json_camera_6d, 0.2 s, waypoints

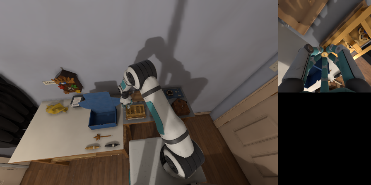R -118 124 1002, 0 62 78, -10 78 -62, 23, tips 0 -20 147, 19 -6 147, 12 16 146, -11 16 147, -18 -6 147. Base. Camera 1829, 0 -62 -78
{"arm": {"position": [-0.118, 0.124, 1.002], "rotation": [0.995, 0.079, -0.059, -0.098, 0.779, -0.620], "gripper": 0.023, "thumb": [0.000, -0.020, 0.147], "index": [0.019, -0.006, 0.147], "middle": [0.012, 0.016, 0.146], "ring": [-0.011, 0.016, 0.147], "little": [-0.018, -0.006, 0.147]}, "base": [0.000, 0.000, 0.000]}

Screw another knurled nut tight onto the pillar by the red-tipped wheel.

{"arm": {"position": [-0.118, 0.124, 1.002], "rotation": [0.946, -0.252, 0.202, 0.323, 0.740, -0.590], "gripper": 0.023, "thumb": [0.000, -0.019, 0.147], "index": [0.020, -0.007, 0.147], "middle": [0.011, 0.015, 0.146], "ring": [-0.011, 0.017, 0.147], "little": [-0.018, -0.006, 0.147]}, "base": [0.000, 0.000, 0.000]}
